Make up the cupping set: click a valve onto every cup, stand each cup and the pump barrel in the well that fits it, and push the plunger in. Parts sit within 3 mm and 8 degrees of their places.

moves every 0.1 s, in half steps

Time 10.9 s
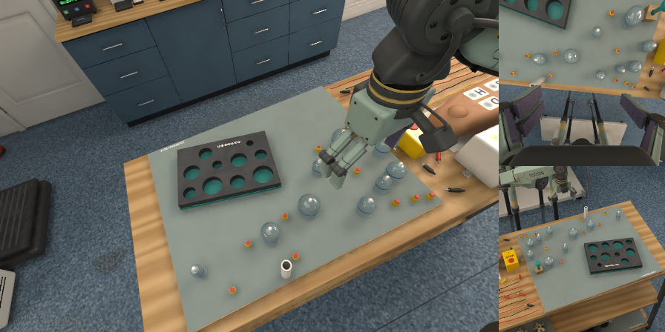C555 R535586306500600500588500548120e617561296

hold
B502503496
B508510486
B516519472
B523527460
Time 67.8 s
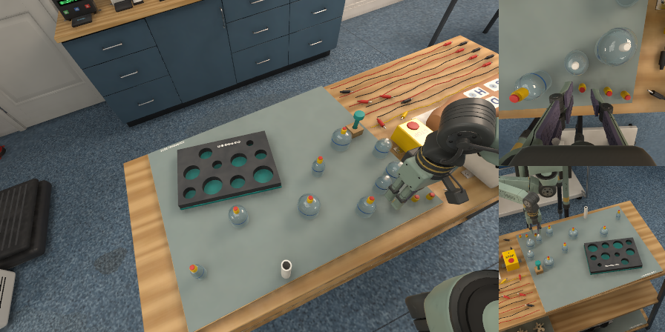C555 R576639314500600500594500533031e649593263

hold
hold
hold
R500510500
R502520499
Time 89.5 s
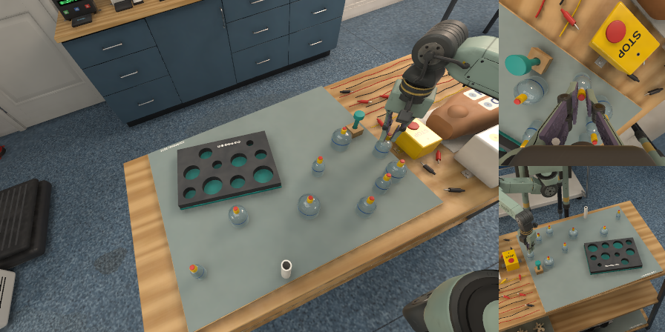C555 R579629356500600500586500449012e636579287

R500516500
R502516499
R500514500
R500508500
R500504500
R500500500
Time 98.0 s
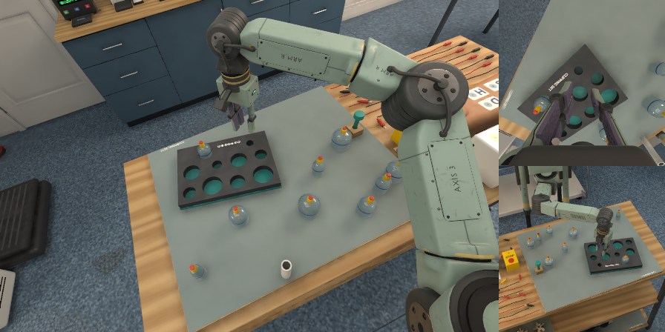C555 R484616364500600501586501449031e564572327

R613492506
R614492507
R611494507
R610498505
R612500504
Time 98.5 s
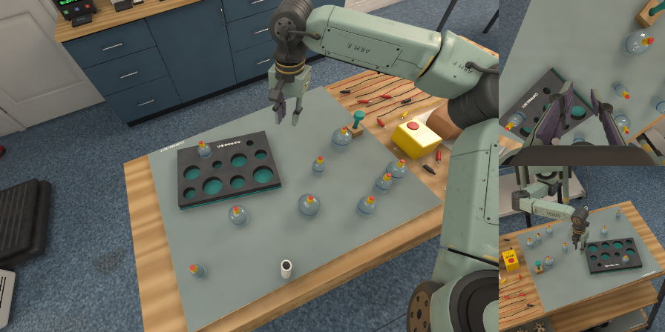C555 R513614366500600501586501449031e590572322

R613502506
R613504506
R609512506e574508460
R606520506
R588532503
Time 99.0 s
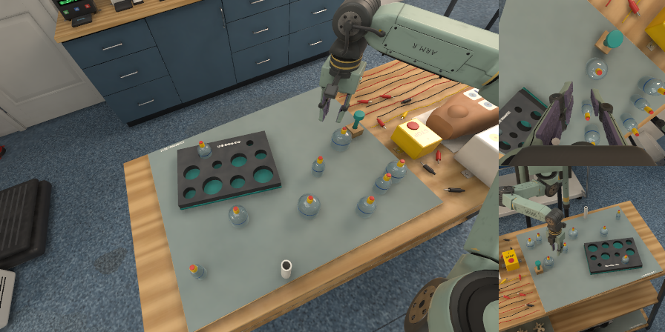C555 R543616367500600500586501449031e612574311

R564542504
R535540503
R513532501
R502518499
hold
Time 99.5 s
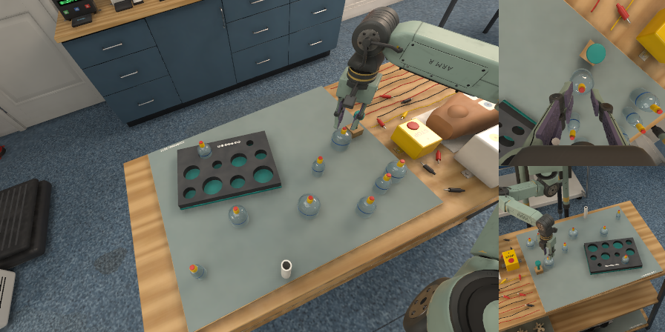C555 R552625367500600500586500449031e619579308

hold
hold
hold
R500510500
R501520502
R501526502
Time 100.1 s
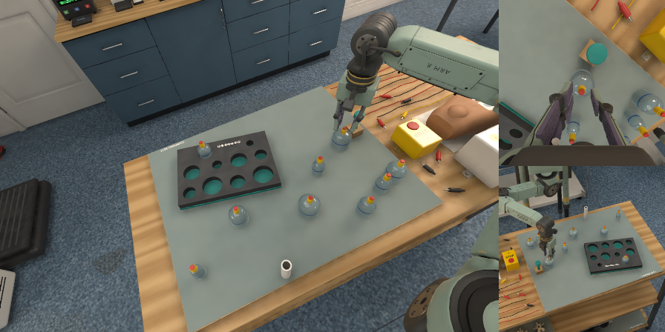C555 R552628368500600500586500449031e619580308

R500526500
R500520500
R500514500
hold
hold
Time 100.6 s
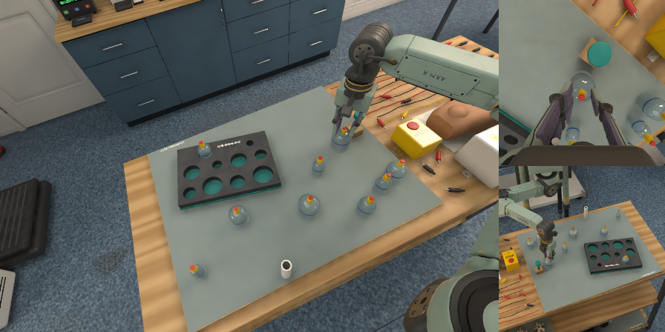C555 R552632367500600500586500449030e620583309

R500500500500500500469
hold
hold
hold
hold
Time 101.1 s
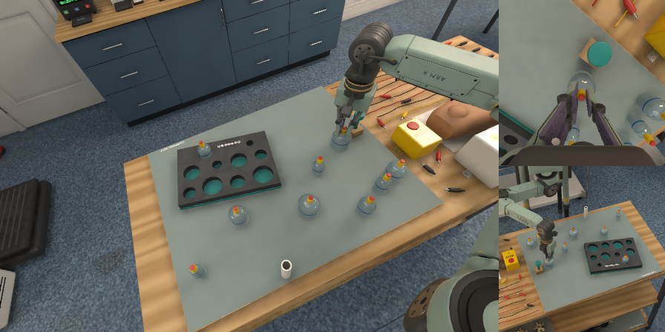C555 R552632367500600500586500449013e620583309

hold
hold
hold
R500496500
R499484498
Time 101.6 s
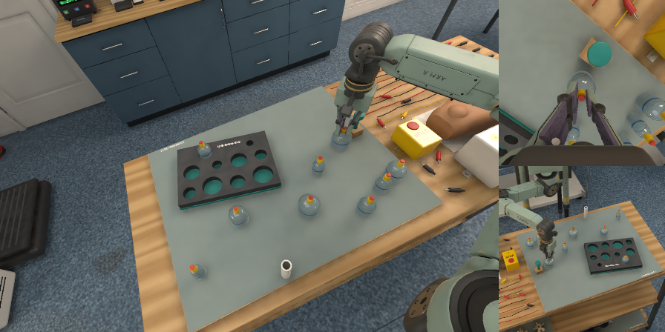C555 R552631367500600500586500449012e620582309

R493468497
R474452488
R453442478
R429446467
R416456461
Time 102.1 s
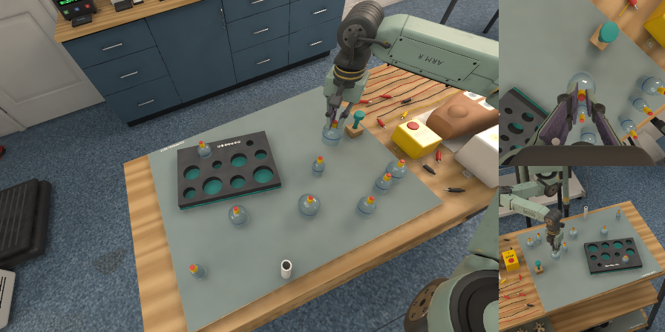C555 R540618362500600500586500449012e614576310

R406470458
R405476456
R406482458e443498534
R406486458e440504536
R403492456
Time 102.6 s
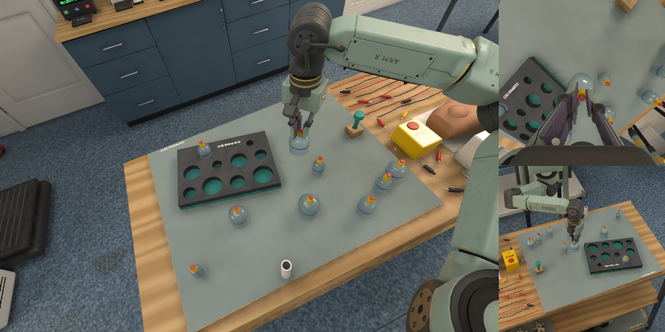C555 R515613351500600500586500449012e599572318

R405496456
R405506456e429506529
R410518460e429526534
R431534471e448528526
R456544480
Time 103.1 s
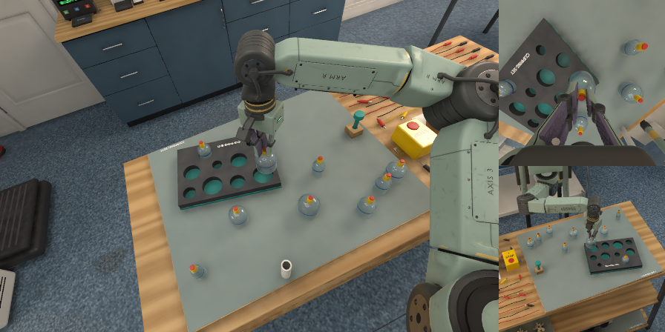C555 R493618341501600500586499449012e580574326

R478540488
R493530497
R500514500
R501506502
R500500500
hold
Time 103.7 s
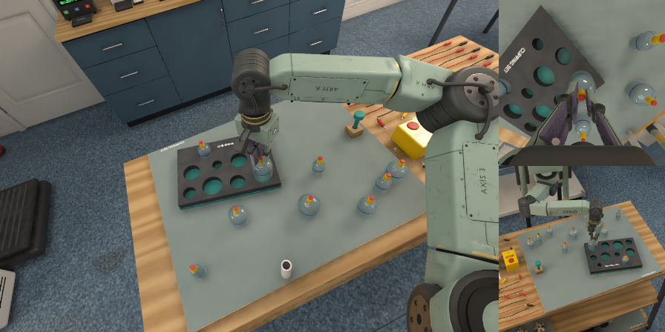C555 R491623340500600500586500449012e579577327

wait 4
R500502500
R500504500
R500506500
R500508500
R500508500
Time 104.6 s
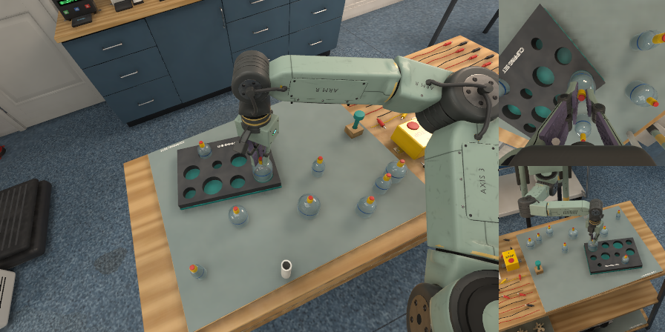C555 R491624340500600500586500449012e579577327

R500508500
R500508500
R500506500
hold
hold
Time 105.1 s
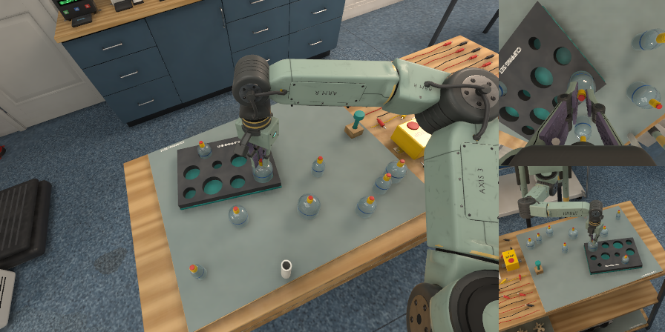C555 R491626340500600500586500449012e579578328

R500506500
R500514500
R500516500
R500514500
R500510500
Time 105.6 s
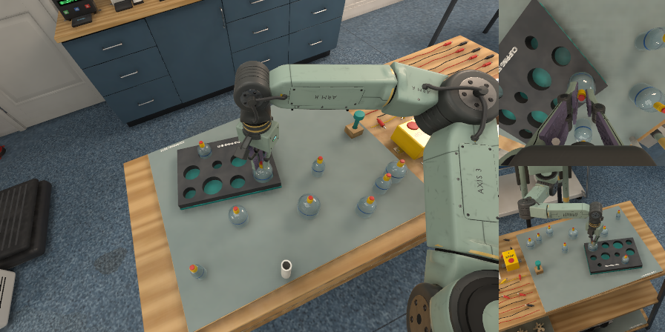C555 R491629340500600500586500449012e580580328

R500506500500500500518
hold
hold
hold
hold
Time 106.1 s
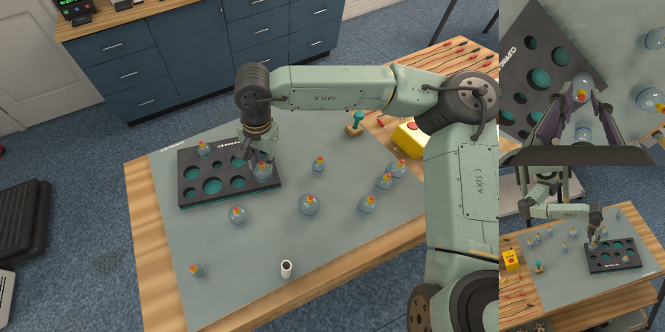C555 R491630340500600500586500449031e580580328

hold
R500498500
R502484499
R504468500
R519450497
R539442494
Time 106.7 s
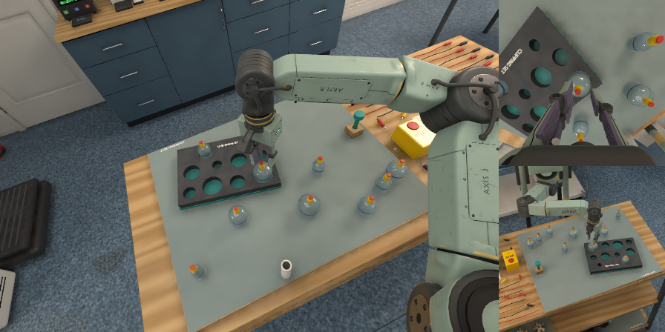C555 R494622339500600500586500449031e581577327

R566456488
R590476485
R603490483
R605494482
R605494482
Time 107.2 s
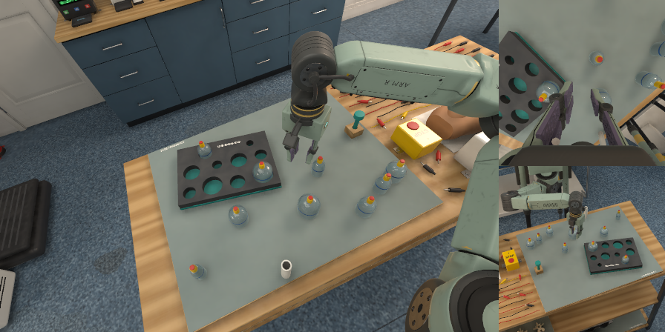C555 R519616335499600500586501449031e602577318

R607494481
R607496481
R607496481e583518437
R610498482e585498414
R610502482e580496406
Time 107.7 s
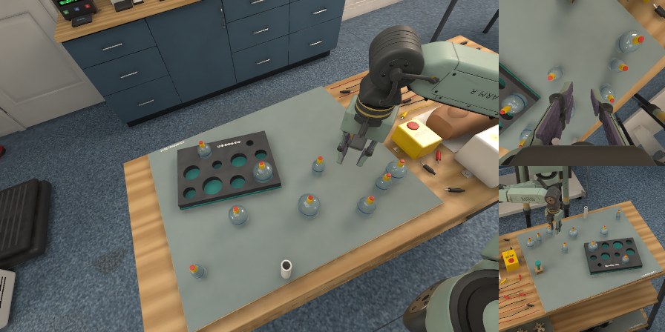C555 R547615330499600501586501449031e626581301

R604508481e569494401
R602516482e564504399
R586528485e547500410
R560538490e533506433
R533538496e518508465
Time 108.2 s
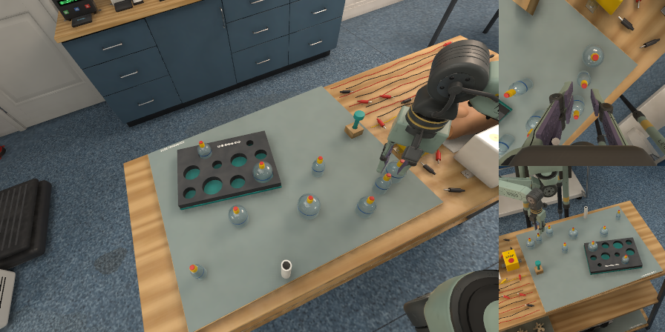C555 R569622326500600500586500449031e641582277

R512530500
R502516499
hold
hold
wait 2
R498510501
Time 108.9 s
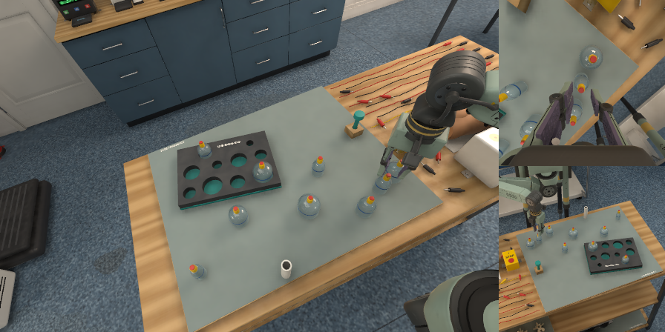C555 R570625326500600500586500449031e642583276

R498520501
R500526500
R500524500
R500520500
R500512500
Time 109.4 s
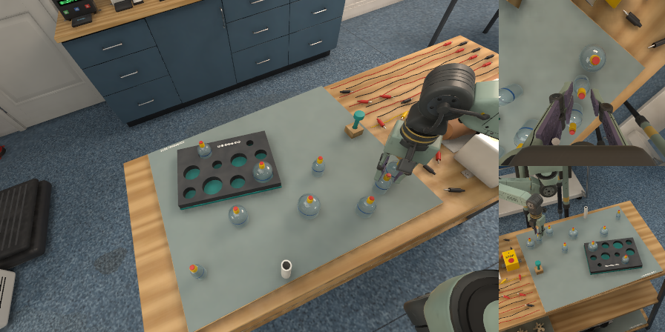C555 R570631326500600500586500449031e643586276

R500506500
hold
hold
R500500500500500500469
hold
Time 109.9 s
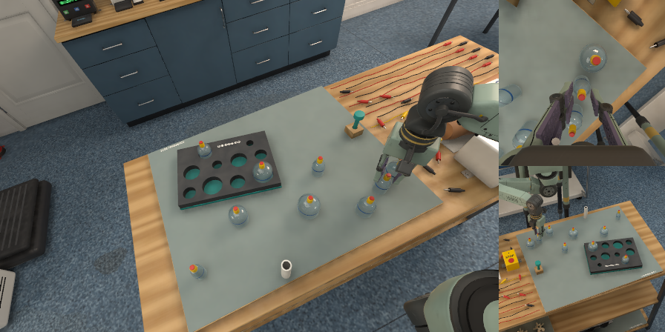C555 R570632326500600500586500449028e643586276

hold
hold
hold
hold
hold
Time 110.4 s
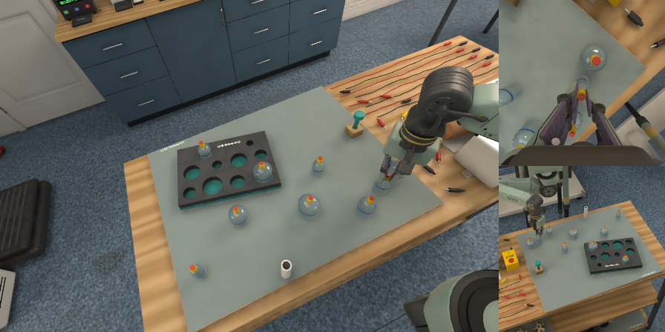C555 R570632326500600500586500449013e643586276

hold
R500496500
R500484500
R497468502
R481446507
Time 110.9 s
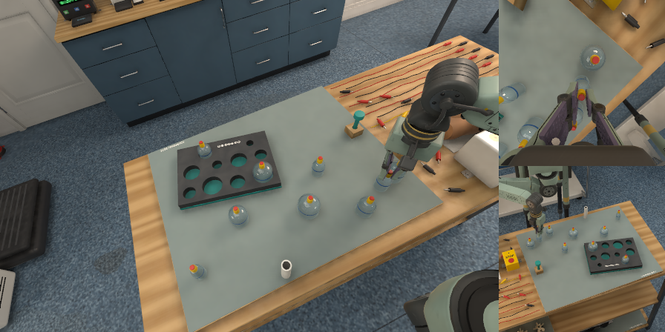C555 R569627326500600500586500449012e643585276

R460430516
R439434523
R421444529e441442560
R411458536
R406468539
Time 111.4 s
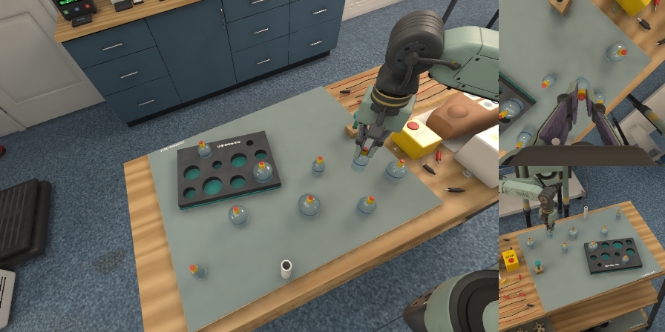C555 R550611334501600499586499449012e629571291

R403478538e428492584
R403484538e425502584
R402490539e419498574
R400492541e413510572
R399496539e410514567
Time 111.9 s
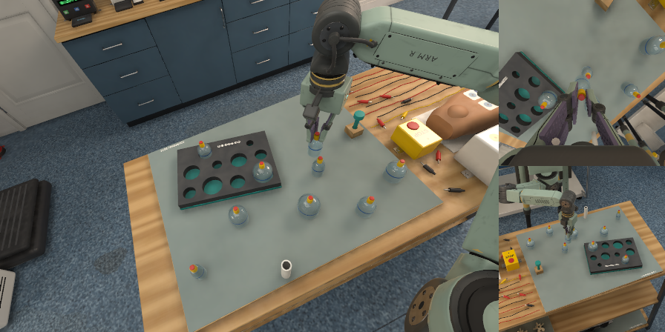C555 R523608344500600499586499449012e607570312

R402500539
R402506539
R403512538
R406524539
R414538536
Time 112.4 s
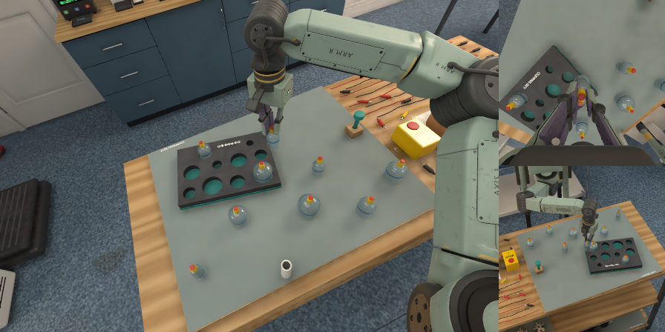C555 R497611355501600499586499449012e581571324

R438552526
R459562517
R480552510
R495534503
R501516502
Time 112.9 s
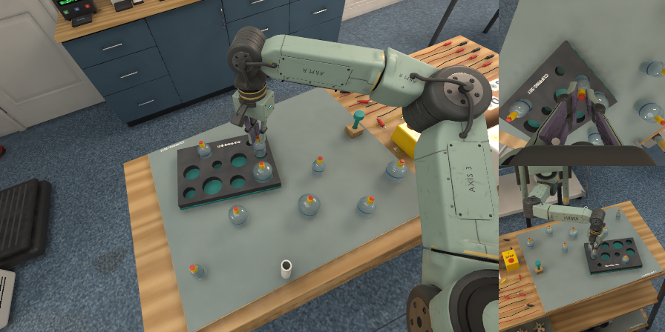C555 R489623358500600500586500449012e573577328

hold
hold
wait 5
R502500499
R502502499
R500506500
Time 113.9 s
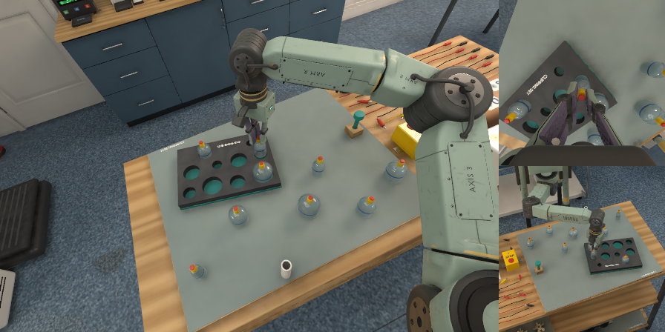C555 R490623358500600500586500449012e574577328

R500508500
R500508500
R500508500
R500508500
R500506500
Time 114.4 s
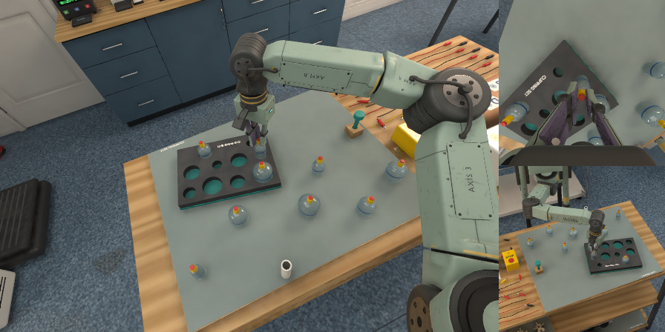C555 R490626358500600500586500449012e574578329

hold
hold
R500506500
R500514500
R500516500
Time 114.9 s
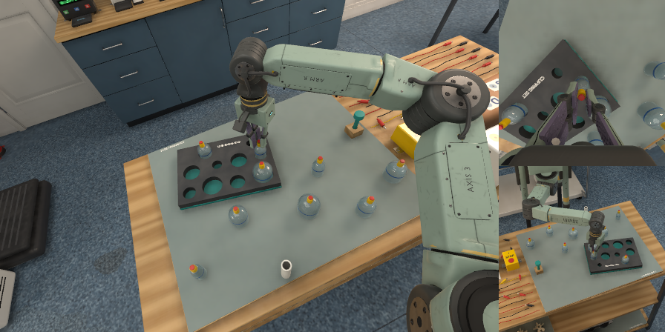C555 R490628358500600500586500449012e574579329

R500514500
R500510500
R500506500500500500518
hold
hold
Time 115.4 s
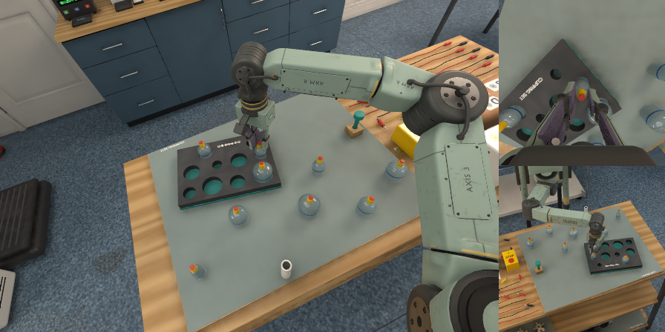C555 R490630358500600500586500449024e575580329

hold
hold
hold
R500498500
R500484500
R504466500
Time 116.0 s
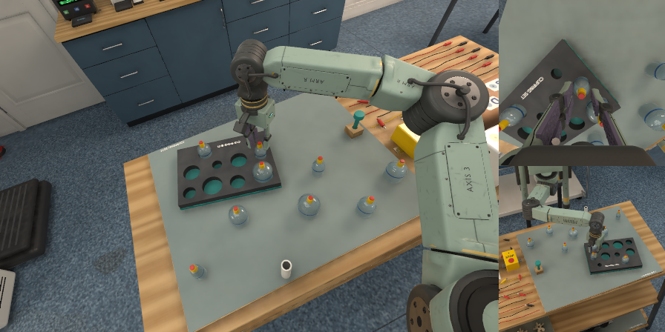C555 R490628358500600500586500449031e574580329

R520448494
R541444490
R567458483
R590478480
R604490476
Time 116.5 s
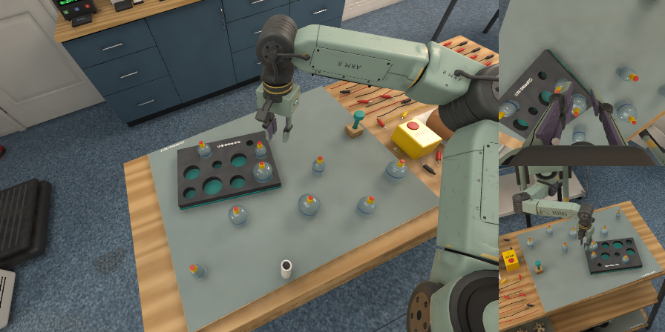C555 R506617354500600500586500449031e587574324

R607494474
R607496474
R609496473e594502447
R607494474
R610494475
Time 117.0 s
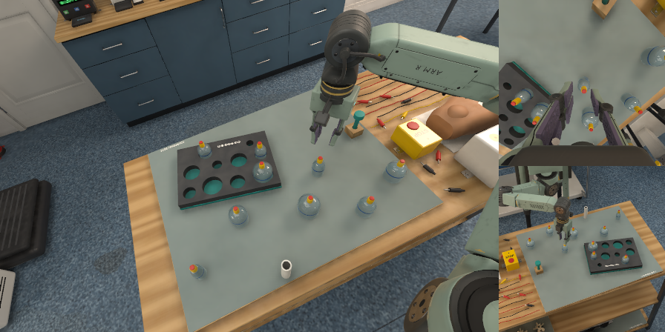C555 R535615347500600501586501449031e613575311

R610496475
R607500474
R607502474
R607504474e567510416
R610508475e561498403
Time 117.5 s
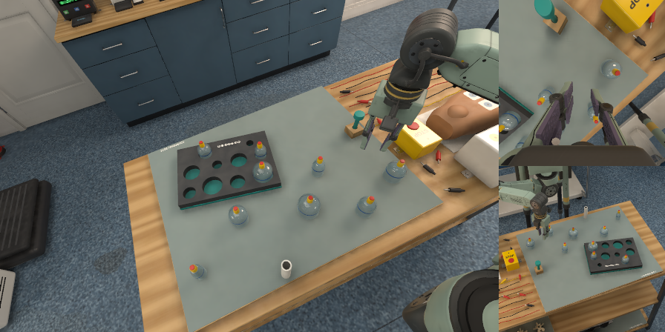C555 R564616340500600500586501449031e633581292

R602514474e552506412
R584528479e541504419
R562538486e529502434
R536536493e517506463
R513528499
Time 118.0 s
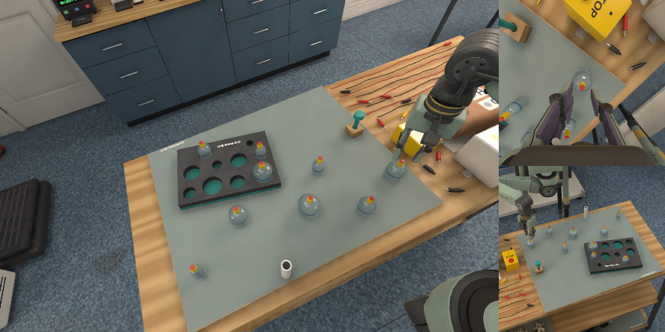C555 R581623336500600500586500449031e643582273

R502516499
hold
hold
hold
hold
R500510500
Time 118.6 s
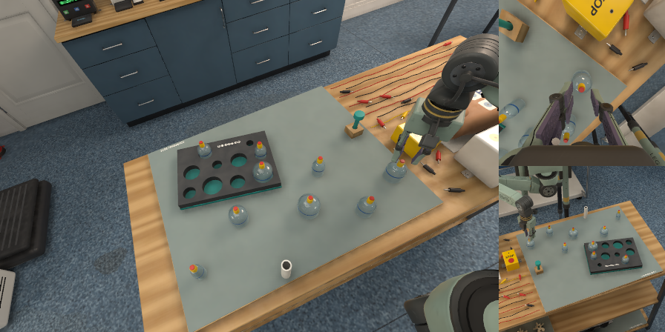C555 R581625335500600500586500449031e643583273

R501522502
R501526502
R500524500
R500520500
R500514500
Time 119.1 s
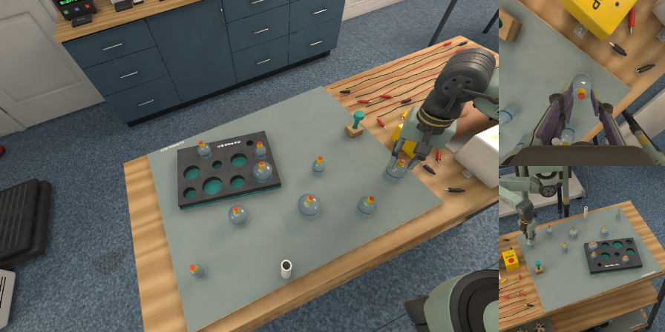C555 R581631336500600500586500449031e644586273

hold
hold
R500500500500500500469
hold
hold
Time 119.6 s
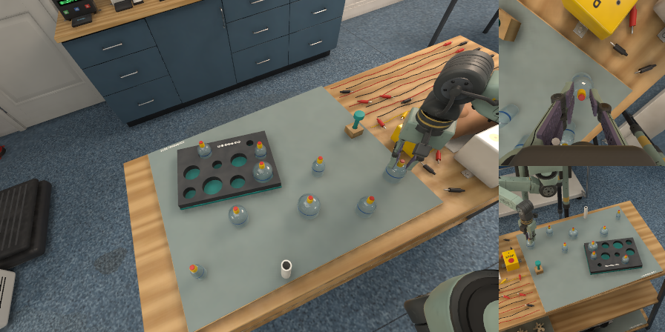C555 R581632336500600500586500449023e644586273

hold
hold
hold
hold
hold
